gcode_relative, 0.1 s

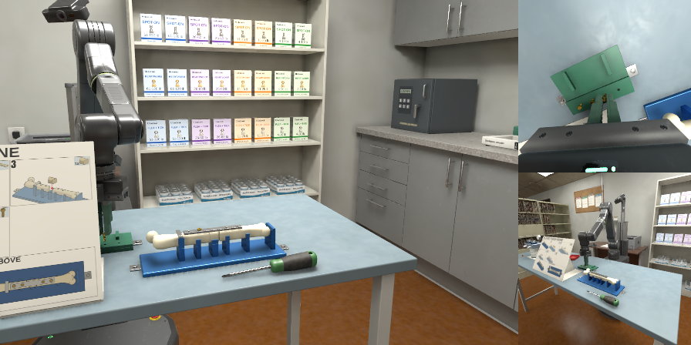R 583 36 902, 0 0 -100, 34 94 0, 7. Base. Camera 1522 51 1227, -91 35 -21, 36 93 1

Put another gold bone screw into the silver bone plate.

G91 G1 X-6.9 Y2.4 Z9.8 A0.1 B0.0 C5.9 S0.2
